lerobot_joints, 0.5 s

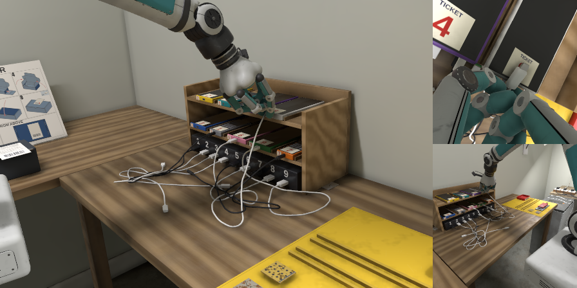R joints -2 19 97 -16 36 114, 718 -16 180, 50 -14 -86, -20 -98 5, 8, tips 0 -12 139, -21 7 90, 6 8 146, 14 2 115, 10 -9 116. Torso joints 549. Base. Camera 165 -793 459, 45 83 -34, 86 -50 -7
{"j1.pos": -2.1, "j2.pos": 18.8, "j3.pos": 96.6, "j4.pos": -16.1, "j5.pos": 35.7, "j6.pos": 113.7, "grip.pos": 5, "thumb_x.pos": 0.0, "thumb_y.pos": -11.7, "thumb_z.pos": 138.7, "index_x.pos": -20.7, "index_y.pos": 7.2, "index_z.pos": 89.7, "middle_x.pos": 5.8, "middle_y.pos": 8.3, "middle_z.pos": 146.4, "ring_x.pos": 13.8, "ring_y.pos": 1.9, "ring_z.pos": 114.9, "little_x.pos": 9.5, "little_y.pos": -9.0, "little_z.pos": 115.7, "t1.pos": 548.5, "forward.pos": 0.0, "left.pos": 0.0, "turn_left.pos": 0.0}

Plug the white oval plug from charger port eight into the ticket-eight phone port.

{"j1.pos": -2.1, "j2.pos": 18.8, "j3.pos": 96.6, "j4.pos": -16.0, "j5.pos": 35.7, "j6.pos": 113.7, "grip.pos": 0, "thumb_x.pos": 0.0, "thumb_y.pos": -1.4, "thumb_z.pos": 134.6, "index_x.pos": -19.6, "index_y.pos": 6.8, "index_z.pos": 92.9, "middle_x.pos": 3.8, "middle_y.pos": 5.3, "middle_z.pos": 144.4, "ring_x.pos": 12.9, "ring_y.pos": -2.3, "ring_z.pos": 110.8, "little_x.pos": 11.8, "little_y.pos": -4.7, "little_z.pos": 111.2, "t1.pos": 548.5, "forward.pos": 0.0, "left.pos": 0.1, "turn_left.pos": 0.0}
